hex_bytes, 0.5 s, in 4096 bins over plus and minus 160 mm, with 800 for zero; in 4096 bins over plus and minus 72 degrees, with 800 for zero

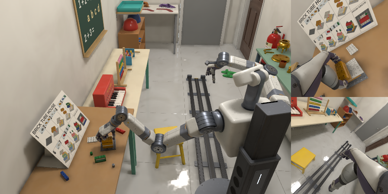R 458 841 1481, 0 100 0, -18 0 98, 96, tips 15 -12 123, 21 106 124, 4 106 125, -13 107 122, -28 104 102. L -260 1004 1036, 0 100 1, 99 0 12, 64, tips 16 -7 124, 24 -86 125, 6 -86 125, -10 -43 56, -22 -42 51. Base. Camera 1076, -1 56 83, 100 2 0

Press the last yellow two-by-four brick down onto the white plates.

8008008008008008000008008008008008008008008008008008008008008008008008007058008008003DF7F38138008017E88018007EA80180681485A7FE81485B800800800
